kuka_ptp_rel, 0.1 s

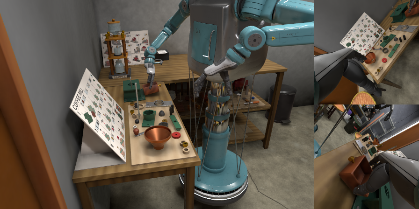R joints -8 63 -27 109 95 -29 -81, 326 -268 54, 28 9 -95, 25 95 17, 55, tips 18 1 125, 16 97 125, 6 45 63. L joints 117 111 -126 138 74 -50 0, 308 350 241, 0 0 -100, -86 50 0, 96, tips 15 12 123, 21 -106 124, 4 -106 125. Torso joints 389. Base. Camera 780 963 588, -33 -83 -46, -92 40 -5

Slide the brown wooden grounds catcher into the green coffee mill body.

R: PTP_REL {A1 -1.90, A2 -2.16, A3 1.95, A4 2.21, A5 -13.07, A6 -1.41, A7 8.51}
R: GRIP(40.5)
L: PTP_REL {A1 -0.06, A2 -0.03, A3 -0.23, A4 -0.10, A5 -0.15, A6 0.22, A7 -0.03}
SET_torso({t1 1.0})
